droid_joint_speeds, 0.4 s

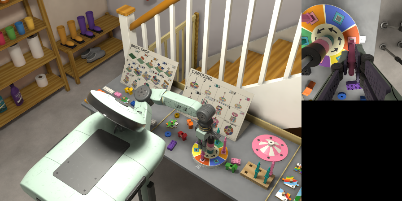R joints -33 107 69 124 64 97 0, 526 -198 142, 0 0 -100, -99 10 0, 11. Torso joints 572. Base. Camera -459 -636 1448, 59 45 -67, 56 -82 -6

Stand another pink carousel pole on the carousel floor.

[0.00, -0.06, 0.12, 0.08, 0.11, -0.09, -0.05, 1.00, 0.000, 0.000, 0.000, 0.000]
